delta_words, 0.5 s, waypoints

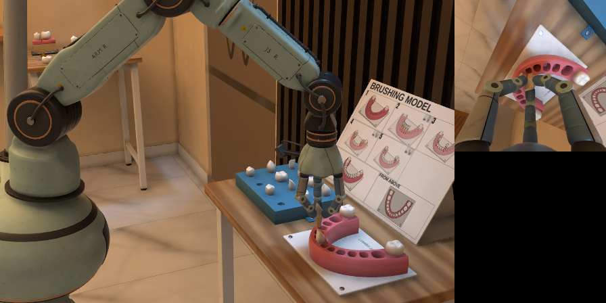R 181 549 1068, 1 100 0, 89 -1 45, 12, tips 0 -14 146, 12 6 146, -12 7 146. Base. Camera 658, -1 36 93, 100 2 0

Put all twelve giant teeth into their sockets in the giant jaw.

R right 1 down 14 near 1 ccw 1 close 12t500510495i487494493m511491493 B499499500
